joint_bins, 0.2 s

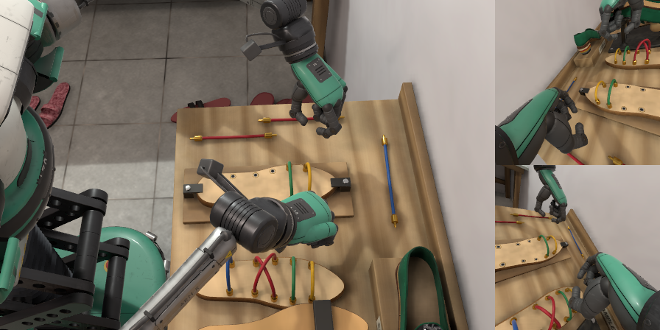R joints 134 52 -110 104 100 -55 15, 562 -130 994, 0 -1 -100, 80 60 0, 7, tips 17 31 107, 18 64 108, 6 44 74, -10 40 67, -21 39 60. L joints 101 49 -81 91 101 -56 0, 600 107 940, -9 -21 -97, -74 67 -8, 11, tips 18 -28 107, 18 -66 108, 7 -44 74, -10 -40 66, -21 -39 60. Torso joints 169. Base. Camera 511 -521 1813, -3 54 -84, 100 0 -3

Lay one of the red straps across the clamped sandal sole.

128 128 128 128 128 128 128 19 128 128 128 128 128 128 128 128 128 128 128 128 128 128 128 124 115 138 94 149 103 62 31 128 128 128 128 128 128 128 128 128 128 128 128 128 128 128 128 128 128 128
